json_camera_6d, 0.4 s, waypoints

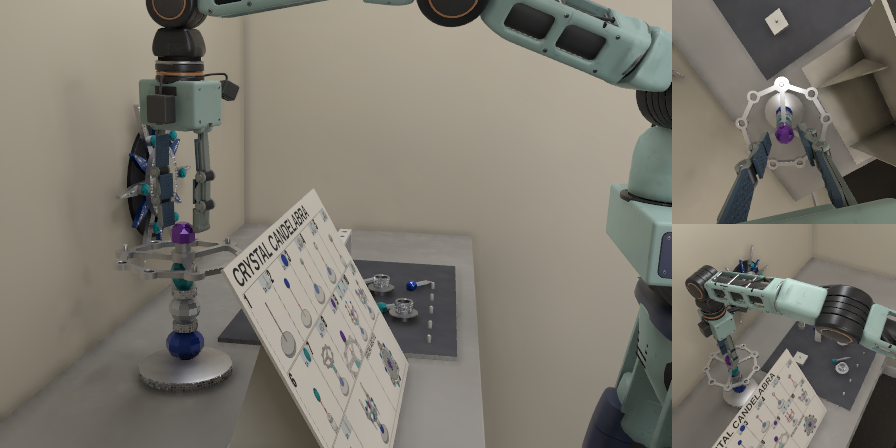R -211 -15 1042, -2 97 23, 89 13 -44, 48. Base. Camera 1268, 2 -97 -23
{"arm": {"position": [-0.211, -0.015, 1.042], "rotation": [0.455, -0.196, 0.869, 0.890, 0.126, -0.438], "gripper": 0.048}, "base": [0.000, 0.000, 0.000]}

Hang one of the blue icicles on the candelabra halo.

{"arm": {"position": [-0.181, -0.047, 1.096], "rotation": [0.464, -0.200, 0.863, 0.885, 0.126, -0.447], "gripper": 0.044}, "base": [0.000, 0.000, 0.000]}
